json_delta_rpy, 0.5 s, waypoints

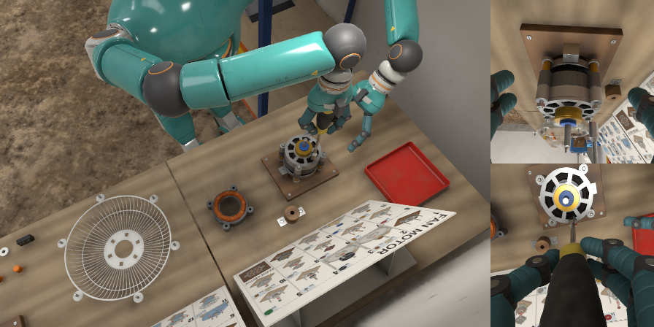R 546 0 261, 1 0 -100, 39 92 1, 15, tips 0 -17 145, 12 15 145, -12 16 146. L 534 111 125, -12 -56 -82, 97 -23 1, 105, tips 0 61 146, 12 -60 147, -12 -61 147. Base. Camera 777 -405 930, -37 29 -88, 66 75 -3

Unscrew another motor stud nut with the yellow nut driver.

{"right": {"position": {"x": -7.8, "y": -24.4, "z": 1.3}, "rotation": {"roll": 0.1, "pitch": 0.6, "yaw": -66.4}, "grip": 0.00, "thumb": {"thumb_x": 0.0, "thumb_y": 23.3, "thumb_z": -11.4}, "index": {"index_x": 0.0, "index_y": -18.1, "index_z": -8.0}, "middle": {"middle_x": 0.0, "middle_y": -18.1, "middle_z": -7.2}}, "left": {"position": {"x": -0.2, "y": -0.1, "z": 0.2}, "grip": 0.84, "thumb": {"thumb_x": 0.0, "thumb_y": 0.8, "thumb_z": 0.1}, "index": {"index_x": 0.0, "index_y": -0.1, "index_z": -0.2}, "middle": {"middle_x": 0.0, "middle_y": -0.2, "middle_z": 0.3}}, "base": {"forward": -0.2, "left": 0.0, "turn_left": 0.0}}
